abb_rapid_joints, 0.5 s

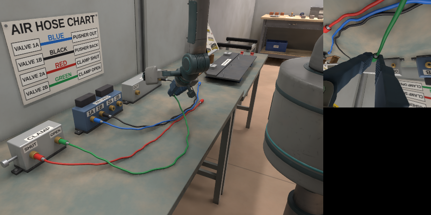R joints -17 62 118 29 -45 7, 601 79 941, 69 -16 -71, 30 95 8, 13. Torso joints 412. Base. Camera -148 726 1346, 71 -56 -44, -62 -79 0
MoveAbsJ [-16.5,62.1,118.4,29.2,-45.4,7.1], vmax, fine, tool0;
g_MoveTo 12.6;
Set_torso [412.1];
Set_base [0.0,0.0,0.0];

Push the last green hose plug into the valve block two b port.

MoveAbsJ [-21.8,64.3,112.8,15.9,-42.1,2.1], vmax, fine, tool0;
g_MoveTo 0.0;
Set_base [0.1,0.0,0.0];
